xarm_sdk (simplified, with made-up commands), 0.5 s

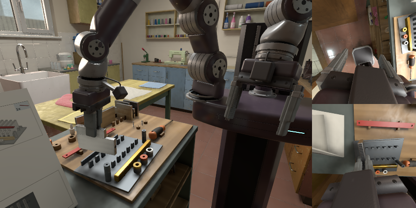R 372 -422 136, 2 -11 -99, -98 -18 0, 11. L 288 -39 214, 27 -11 -96, -40 -92 -1, 94. Base. Camera 678 -71 365, -84 -43 -33, -46 89 1
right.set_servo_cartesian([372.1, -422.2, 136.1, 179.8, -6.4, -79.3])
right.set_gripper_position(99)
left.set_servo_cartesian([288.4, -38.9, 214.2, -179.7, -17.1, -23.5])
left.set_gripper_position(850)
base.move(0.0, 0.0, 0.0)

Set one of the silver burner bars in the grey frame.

right.set_servo_cartesian([376.2, -404.6, 116.5, 180.4, -6.0, -86.6])
right.set_gripper_position(0)
left.set_servo_cartesian([288.7, -39.2, 214.1, -179.7, -17.1, -23.5])
